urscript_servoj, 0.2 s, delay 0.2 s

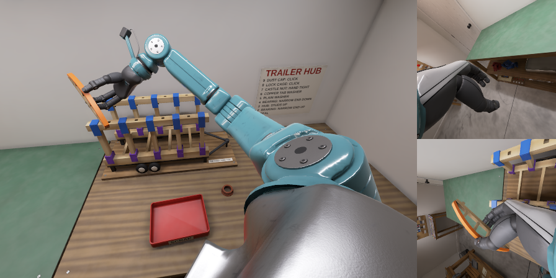R joints 59 50 -19 76 96 -81 100, 588 -312 347, 25 97 -3, 47 -15 -87, 36, tips 15 18 124, 21 70 125, 4 70 125. L joints 92 81 -80 117 70 -67 40, 470 380 242, 0 1 -100, -100 0 0, 50, tips 15 -14 124, 22 -80 125, 4 -79 126. Torso joints 363. Base. Head -60 39. Camera 93 -74 571, 38 -67 -63, -87 -50 0
servoj([1.0332, 0.8765, -0.3362, 1.3339, 1.6818, -1.4181, 1.7423]) # right
rq_move(158) # right
set_thumb([0.015, 0.018, 0.124]) # right
set_index([0.021, 0.070, 0.125]) # right
set_middle([0.004, 0.070, 0.125]) # right
servoj([1.6089, 1.4146, -1.3968, 2.0459, 1.2231, -1.1768, 0.6910]) # left
rq_move(121) # left
set_thumb([0.015, -0.014, 0.124]) # left
set_index([0.022, -0.080, 0.125]) # left
set_middle([0.004, -0.079, 0.126]) # left
set_torso([0.363])
set_base([0.000, 0.000, 0.0000])
set_head([-1.0517, 0.6824])

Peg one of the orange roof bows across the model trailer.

servoj([1.0444, 0.8771, -0.3654, 1.1771, 1.5572, -1.3114, 2.2276]) # right
rq_move(198) # right
set_thumb([0.018, 0.041, 0.119]) # right
set_index([0.020, 0.056, 0.121]) # right
set_middle([0.004, 0.063, 0.123]) # right
servoj([1.6084, 1.4149, -1.3969, 2.0444, 1.2246, -1.1753, 0.6895]) # left
set_thumb([0.015, -0.013, 0.124]) # left
set_middle([0.004, -0.080, 0.125]) # left
set_base([0.000, 0.000, 0.0004])
